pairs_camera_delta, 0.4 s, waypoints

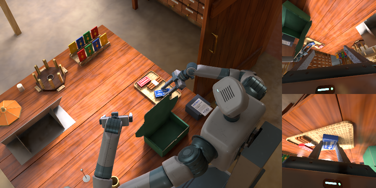R 157 -14 2199, -64 55 54, 21 80 -56, 53. L -124 119 1731, 1 -11 99, -100 8 1, 128. Base. Camera 1848, -6 -56 -83

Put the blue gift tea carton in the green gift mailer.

R: position x=+12 y=-14 z=-44 rotation rx=+0.1 ry=-0.4 rz=-1.5 grip=-4 | L: position x=+0 y=+0 z=+0 | base forward=+0 left=+0 turn_left=+0.0
